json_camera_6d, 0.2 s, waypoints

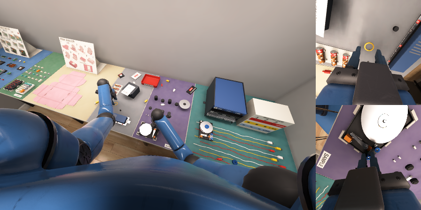R -2 176 817, 1 52 85, -58 -69 43, 14. L -391 -34 942, 0 53 85, -19 83 -52, 46. Base. Camera 821, 0 -53 -85
{"right": {"position": [-0.002, 0.176, 0.817], "rotation": [-0.816, 0.494, -0.299, -0.577, -0.694, 0.431], "gripper": 0.014}, "left": {"position": [-0.391, -0.034, 0.942], "rotation": [0.983, 0.159, -0.095, -0.186, 0.835, -0.518], "gripper": 0.046}, "base": [0.000, 0.000, 0.000]}

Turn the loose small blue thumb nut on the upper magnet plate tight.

{"right": {"position": [-0.002, 0.176, 0.816], "rotation": [-0.992, 0.111, -0.062, -0.126, -0.843, 0.523], "gripper": 0.008}, "left": {"position": [-0.391, -0.034, 0.941], "rotation": [0.983, 0.159, -0.095, -0.186, 0.835, -0.518], "gripper": 0.046}, "base": [0.000, 0.000, 0.000]}
